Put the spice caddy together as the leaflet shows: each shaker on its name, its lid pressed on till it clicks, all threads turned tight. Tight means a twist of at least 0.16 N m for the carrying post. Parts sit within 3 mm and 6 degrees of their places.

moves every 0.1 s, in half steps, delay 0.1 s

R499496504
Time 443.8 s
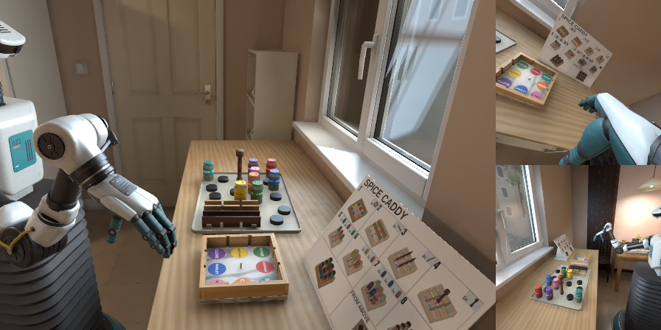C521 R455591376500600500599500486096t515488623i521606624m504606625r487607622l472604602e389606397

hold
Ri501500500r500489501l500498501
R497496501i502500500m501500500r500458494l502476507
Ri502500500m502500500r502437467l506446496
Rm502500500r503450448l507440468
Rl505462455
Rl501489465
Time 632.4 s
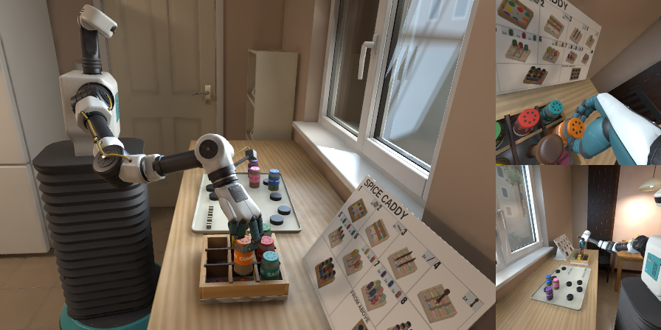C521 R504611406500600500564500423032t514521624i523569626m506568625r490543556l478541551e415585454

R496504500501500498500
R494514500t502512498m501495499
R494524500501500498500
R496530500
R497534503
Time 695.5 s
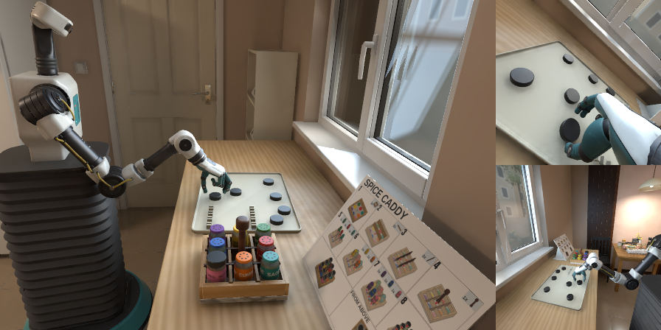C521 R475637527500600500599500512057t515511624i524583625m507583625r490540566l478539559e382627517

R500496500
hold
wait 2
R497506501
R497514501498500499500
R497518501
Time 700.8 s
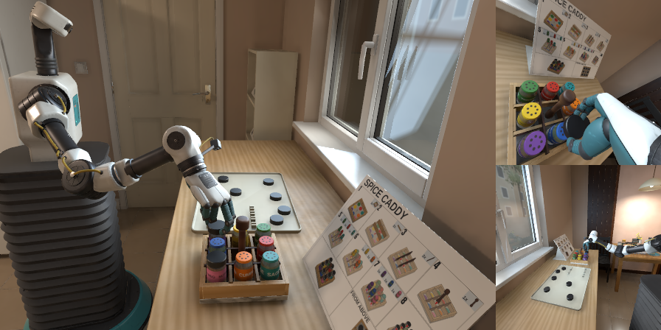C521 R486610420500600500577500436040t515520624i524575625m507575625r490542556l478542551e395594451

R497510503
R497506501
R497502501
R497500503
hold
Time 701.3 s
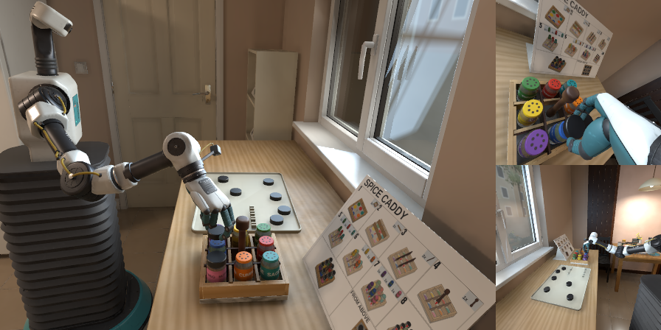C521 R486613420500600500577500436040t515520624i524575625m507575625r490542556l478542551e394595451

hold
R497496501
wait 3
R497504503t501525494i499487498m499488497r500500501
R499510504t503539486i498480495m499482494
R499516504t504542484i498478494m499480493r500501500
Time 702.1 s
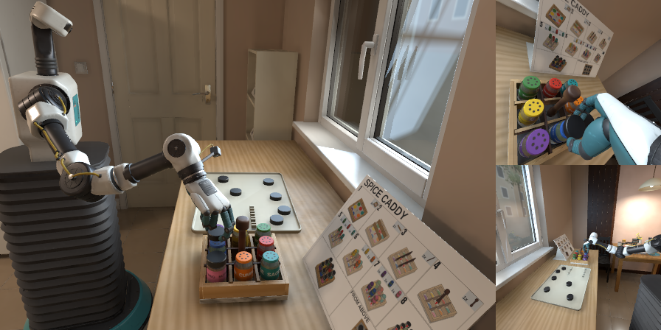C521 R486615421500600500577500436039t514521624i524575625m506574625r490542557l478542551e393596451

R497518501t505543483i498477494m500479493
R496520500
R496518500
R497518501t506542483r500500499
R497518501
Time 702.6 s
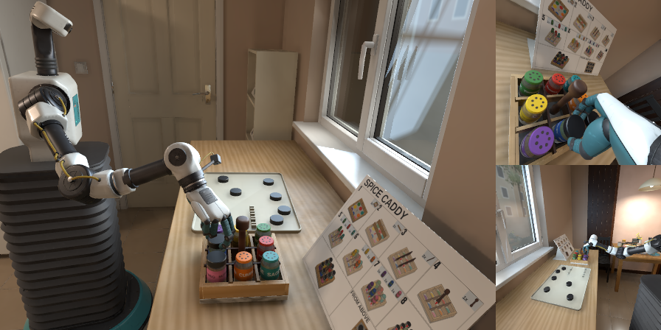C521 R486620420500600500577500436038t514521624i525574625m507574625r490543556l478542551e392598451

R497520501
R497528501
R498534499
R498538499
R498536499
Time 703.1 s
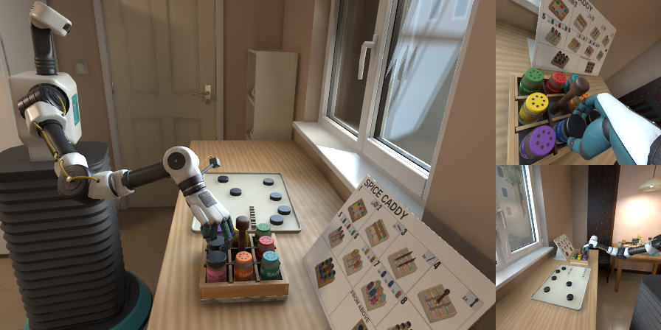C521 R486622420502600499577498436038t515521624i526574625m507574625r490543556l478542551e391599451

R497534501
hold
hold
R497520501
R497510503t503534489i497484497m499485496
R499506504t501512498i499494499m500495499
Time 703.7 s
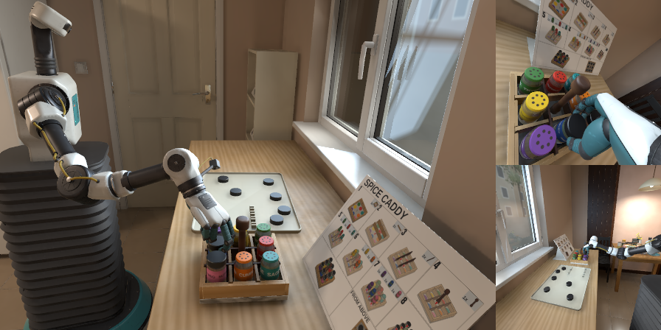C521 R486623420501600499577498436038t516521624i526574625m506573624r490543556l478542551e391599451

R497502503t500499500i500501500m500501500
R497502503t500497500i500503500m501503500
Rt500496500i500505500m500505500
Rt500492500i499508500m500509501r500498504l501498502
Rt500494500i498504500m500505501r500499504l500499503
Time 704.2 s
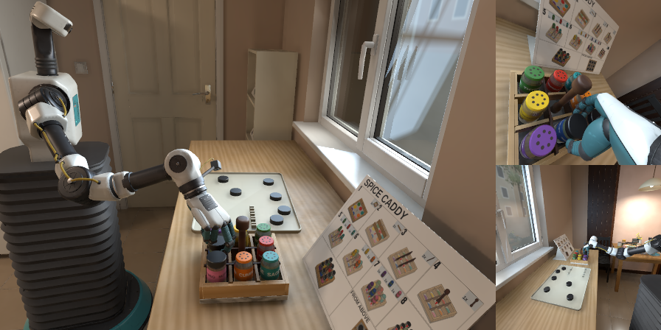C521 R486624420500600500577500436047t515516624i526578625m506577624r490543556l478542551e391599451

Rt500498500i498501500m500501501r500498507l501498506
hold
R497492501m500499500r500500503l500500502
R497472501t500501500i500499500r500500502l500500502
R494452504500498500500t500498500i500502500m500503500r500500502
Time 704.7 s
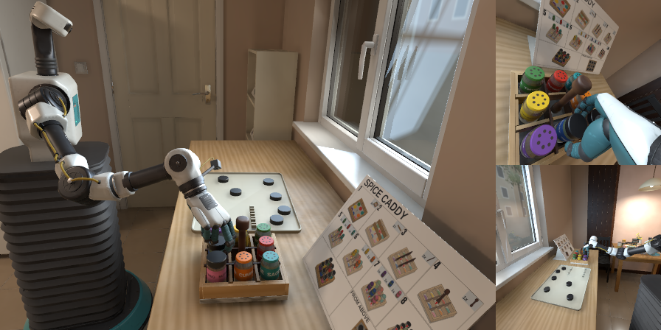C521 R486622420500600500577500436053t515513624i524581625m506580625r490541564l478540557e391599451

R486440516500490500500
R472444534500482500500m500502500r500500501l500500501
R467458565501474503500r500500501
R470472591501468503500
R481486608502466501500
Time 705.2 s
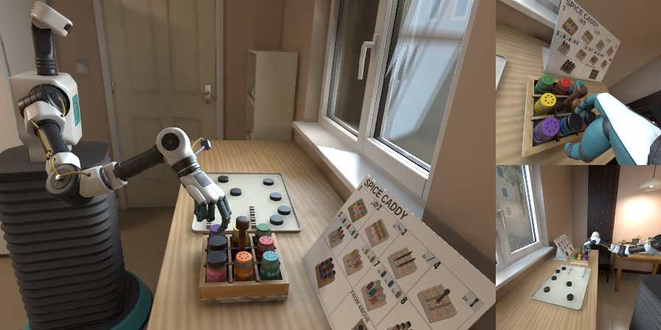C521 R482611430499600500585500448057t515511624i524583625m506583626r490540566l478539559e387596445

R488494613502466501500
R494502613501468503500
R498506613501468503500
R500508613502466501500
R501508611502466501500
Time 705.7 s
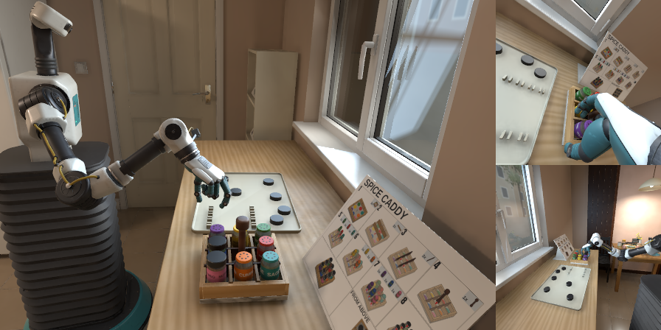C521 R480611458498600500597501475057t515511624i524583625m506583626r490540566l478539559e388603452

R501510611502464501500
R504510610500464500500
R504512610500466500500
R504512610500466500500
R504512610500466500500
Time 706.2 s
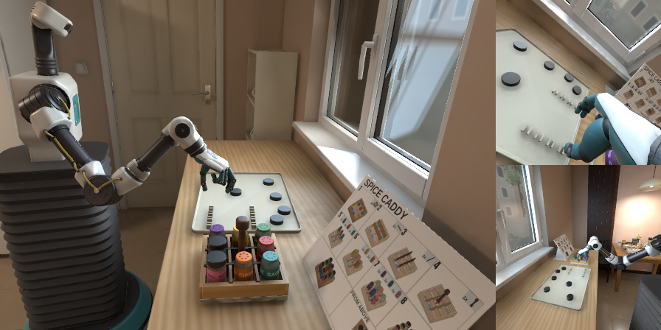C521 R481615487498600499600502506057t515511624i524583625m506583626r490540566l478539559e394614474

R504512610500466500500
R502512610500466500500
R502512610500466500500
R501512611502466501500
R500512609503468499500
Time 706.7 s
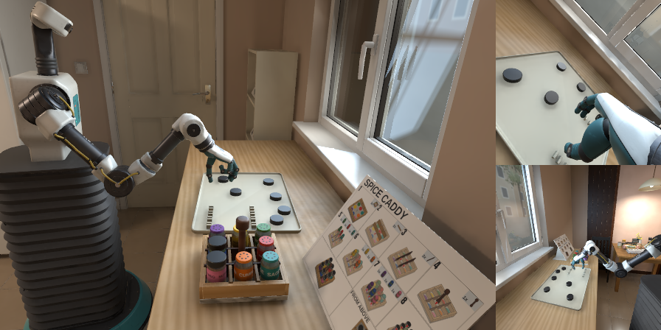C521 R482619515498600499593502537057t515511624i524583625m506583626r490540566l478539559e398617499

R498514608501468498500
R497514610501468498500
R497512610501470498500
R495514609501470498500
R492518608501472498500
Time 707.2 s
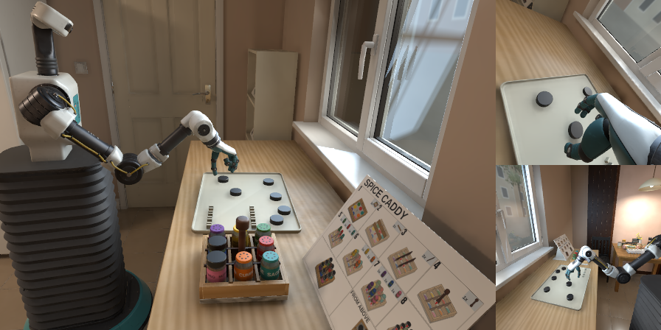C521 R482623544499600499579501562057t515511624i524583625m506583626r490540566l478539559e397615520

R489526603503472499500
R489536592503474499500
R489546570501478498500
R491546541500486500500
R494538517500494500500
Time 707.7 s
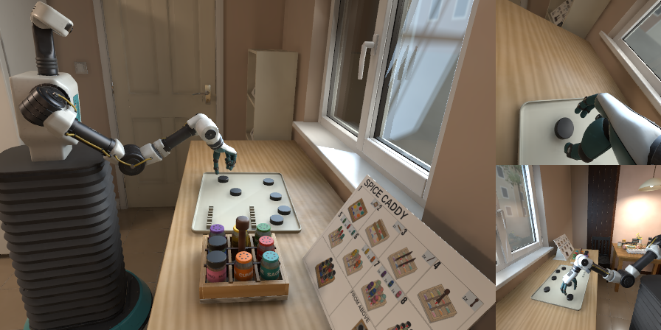C521 R480633567500600499563501578057t515511624i524583625m506583626r490540566l478539559e395611534

R497520503
R497506501
hold
hold
R497506501501498498500
R498514499
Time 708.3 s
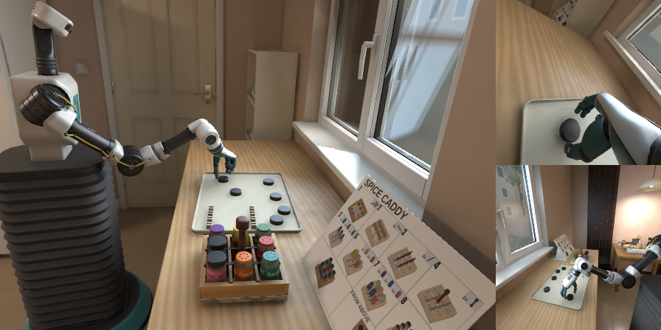C521 R480637568500600500562500579057t515511624i524583625m506583626r490540566l478539559e393612534

R498518499
R497516501t500505500i500495500m500495500
R497512501t500504500i500498500m500498500
R497506501t500504500i500496500m500496500
Rt500504500
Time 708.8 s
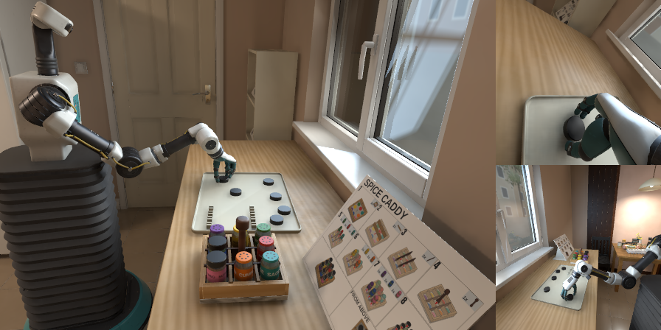C521 R480642568500600500561500579051t515514624i524580625m506580626r490540566l478539559e392614533

R497500501t500509499i499495500m500495499r500500498l501500498
Rt500502500i500499500m500498500r500500499l501500500
Rt500506499i500496500m500496499r500500499l500500499
Rt500510498i500494499m500494498r500500497l500500498
Rt501513498i499493499m500493498
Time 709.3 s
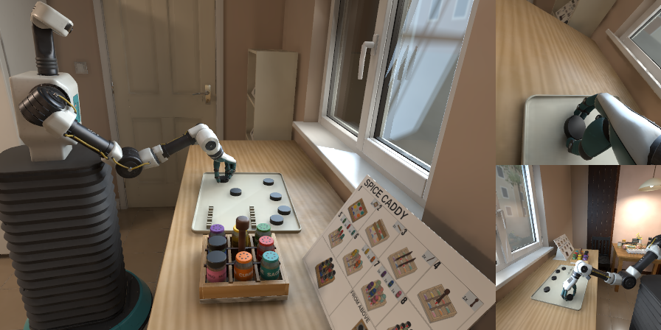C521 R480643568501600500561500579042t515519624i524576625m506576625r490540565l479539558e392614533

R497494501t501513498i499492499m500492499r500500497l501501498
R497486501r500500497l501501498
R497476501l501501498
R499468502r500500497l500500498
R497468501
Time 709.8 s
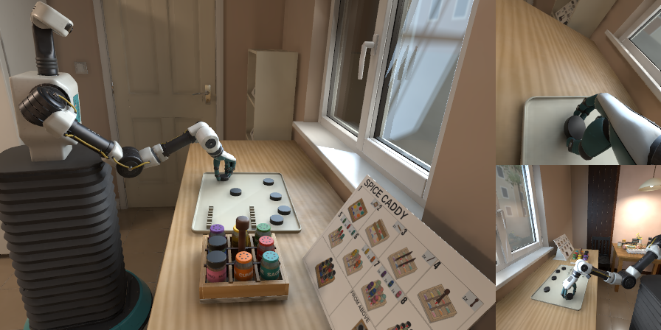C521 R480640568501600500561500579040t515520624i524575625m506575625r490540560l479540554e392613533

R497476501t501514497r500501497l500500498
hold
hold
Rr500501499l500501499
hold
R500486496
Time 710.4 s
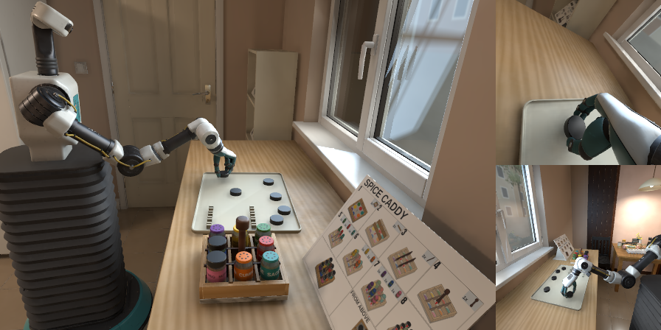C521 R480636568501600500561500579040t516520624i524575625m506575625r490542557l478541552e393612534

R501466485r499501499
R504450461
R509444431
R511448408
R511452397
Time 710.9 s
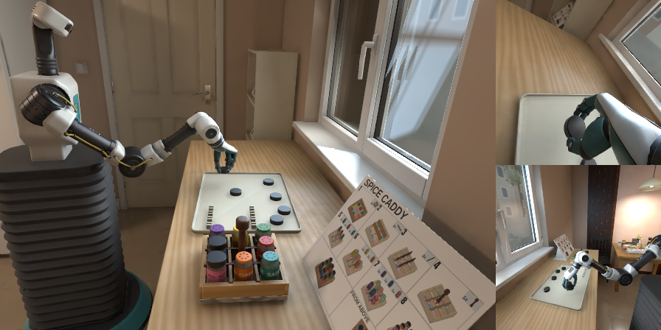C521 R482627557501600500561500579040t516520624i524575625m506575625r490542556l478541551e397611529

R509460397
R508462394
R506464393
R506466391
R506468393
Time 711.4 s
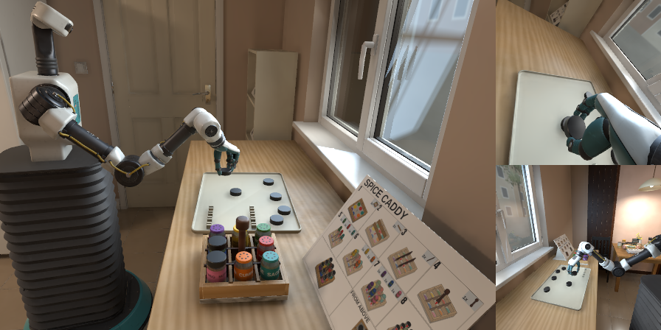C521 R485618529501600500561500579040t516520624i524575625m506575625r490542556l478541551e404611507

R503470394
R501470394
R502472392
R502472392500502500500
R500474391
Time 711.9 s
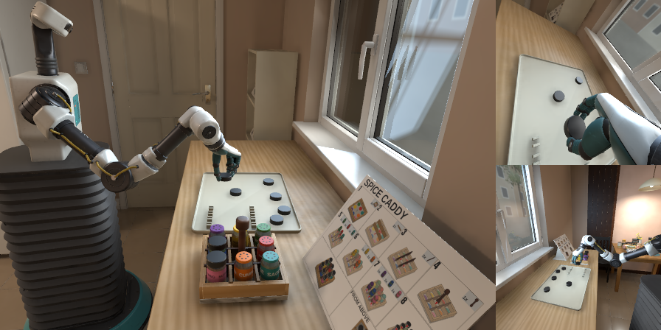C521 R486611500501600500561500579040t516520624i524575625m506575625r490542556l478541551e406605481

R498474390
R498476390500502500500
R498478392
R498480390500502500500
R496482390
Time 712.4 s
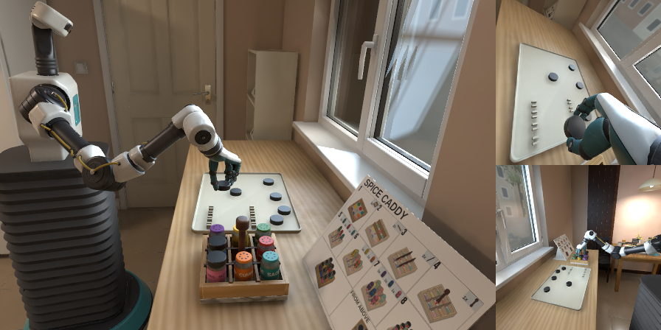C521 R486606471500600500562500578040t516520624i524575625m506575625r490542556l478541551e403594461

R496484392500502500500
R494490389
R492498390
R491510409498502499500
R493520440
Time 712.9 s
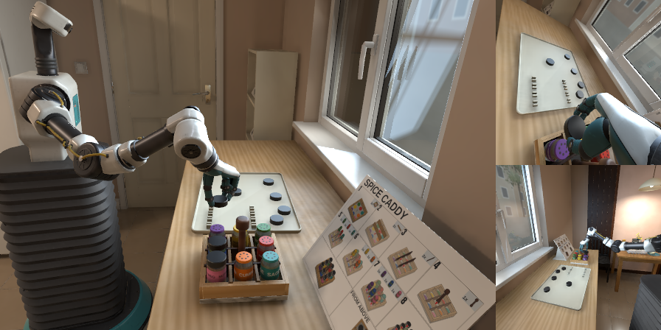C521 R486604442500600501563499577040t516520624i524575625m506575625r490542556l478541551e403581453

R493524467
R495522490
R496520500
R496516505
R495510502
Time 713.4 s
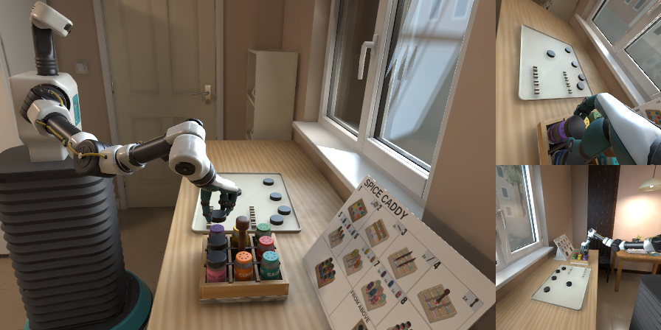C521 R486611436500600500564500577040t516520624i524575625m506575625r490542556l478541551e404579452

R495506502
R495504502
R497502503
hold
hold
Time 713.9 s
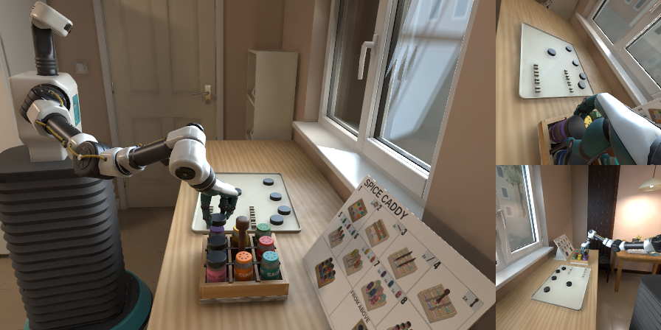C521 R486613436500600500564500577040t516520624i524575625m506575625r490542556l478541551e404580452

R495496502
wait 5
R492496504
R492496505
hold
hold
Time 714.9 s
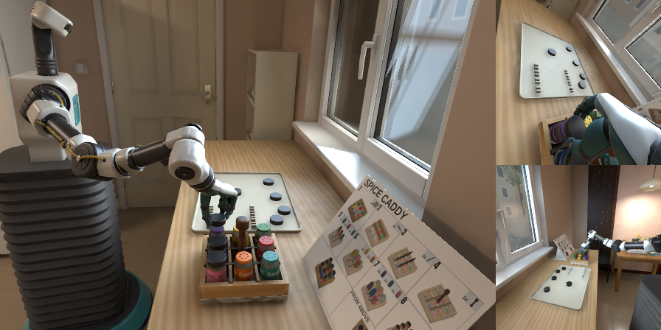C521 R485614436500600500564500577040t516520624i524575625m506575625r490542556l478541551e403581451

hold
R494502504t501524494i499488497m500488496r500500501
R493510508t503537487i498481495m500481493
R492516505t504541484i498479494m500479492
R493520502t504542484i498478494m499478492r500501499
R495520502
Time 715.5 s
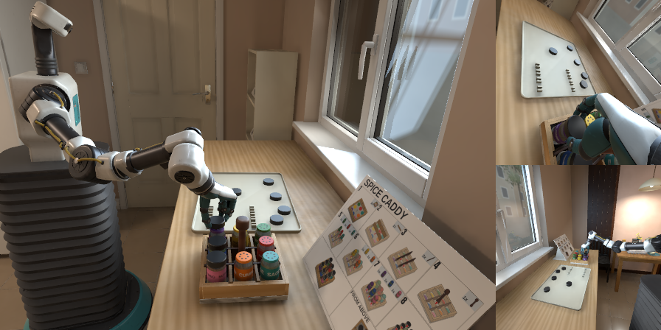C521 R485617437500600500564500577038t515521624i524574625m506574625r490542557l478541551e401583451

R497518503i497478494
R497518503t504542483m500479492
R497520503
R497520503
R495526502
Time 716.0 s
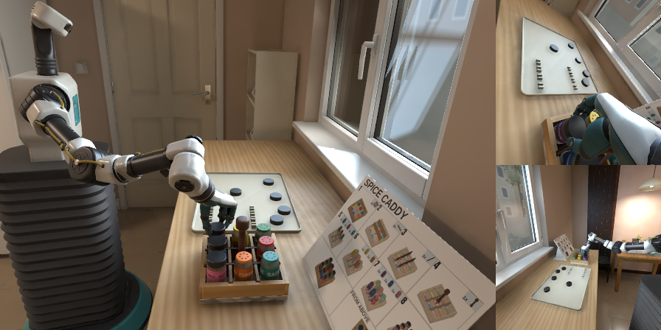C521 R485621437501600500564499577038t515521624i524573625m505574625r490543556l478541551e401584451

R497532503
R497536501
R497532501
R497526503
Rt505541483i496478494m500478492
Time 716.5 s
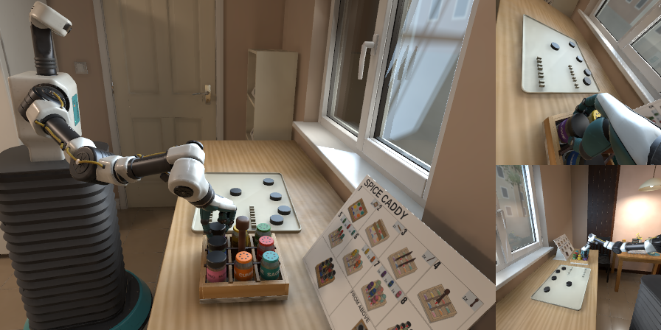C521 R485625436501600500564499577034t514523624i525571624m505572624r490543556l478541551e401585452

hold
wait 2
R499512504
R497510503t505533489i498483496m501483495
R497504503t501512498i499494499m500494499
R497502503t500499500i500501500m500501500
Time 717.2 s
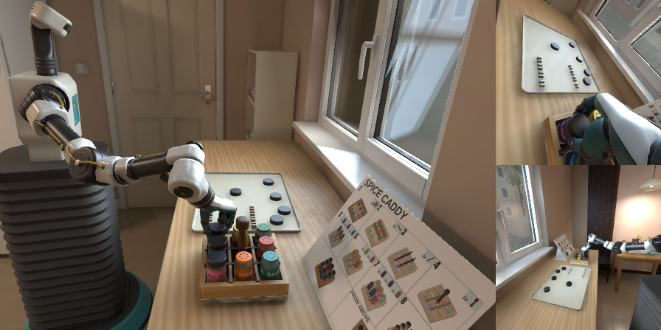C521 R485625436501600500564499577035t513522624i524572625m505572625r490543556l478541551e401585452

R497500503t500497500i500503500m500503500
Rt500496499i500505500m500506500
Rt501491499i499510500m501510500r500498503l500499502
R496496505500500500500t502492500i499508500r500497504l500498505
Rt502496501i499503501m501502501r500498506l500499504
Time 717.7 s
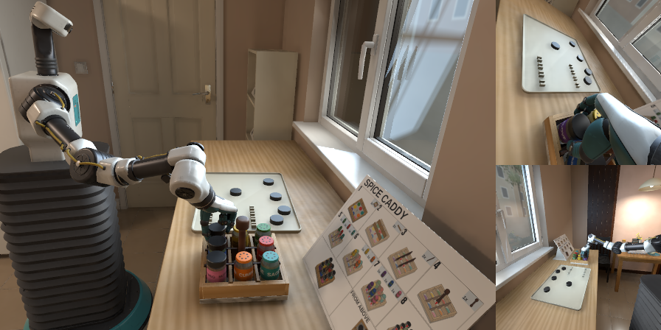C521 R485625437500600500564500577052t514513623i524580625m505581625r490542558l478541552e401585452

R495484502t501501501m501498501
R496466500i500498500l501500502
R493450506t500499500i500501500m501501500r500500502
R491442514r500500502
R486450533m500502500r500500502l500500502
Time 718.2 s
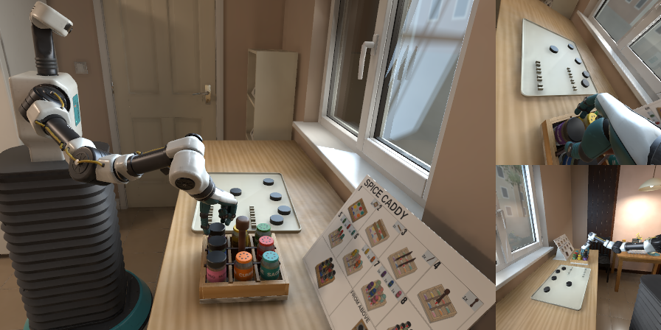C521 R485619437500600500564500577055t515512624i523581626m506581626r490540563l479540557e401584451

R479464561500502500500r500500502
R474488582r500500502
R472506588
R475516578l501499501
R482516559502498501500
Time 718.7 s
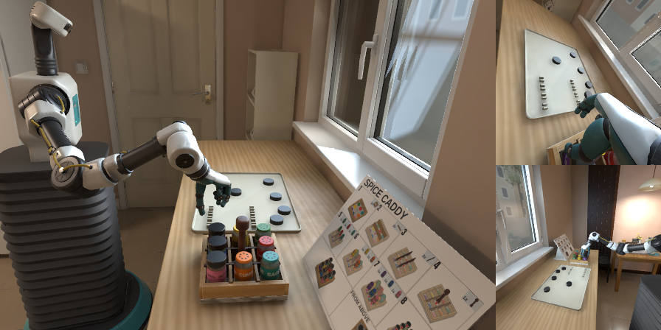C521 R479615456500600499565500576057t515510624i523582626m506583625r490540566l478539559e390591445

R488510538
hold
R496498505
hold
R497496501
hold
